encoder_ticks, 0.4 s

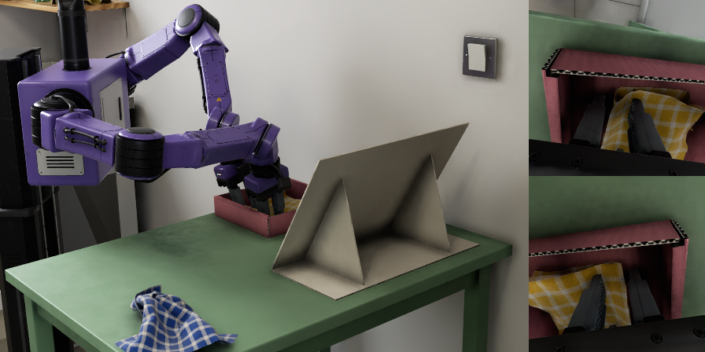R joints 86 45 86 101 -65 -83 -54, 520 -118 23, 7 25 -97, -72 -65 -22, 30. L joints 126 -6 49 98 -54 -58 55, 458 -48 23, 26 4 -97, 72 66 22, 30. Torso joints 663. Base. Camera 690 -2007 685, -9 95 -28, 100 9 -3
3028,2558,3028,3194,1306,1108,1429,30,3476,1980,2609,3167,1429,1390,2675,30,663,0,0,2048

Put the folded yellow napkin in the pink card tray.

3047,2567,3056,3207,1342,1060,1453,30,3504,2004,2640,3176,1464,1349,2668,30,663,0,0,2048
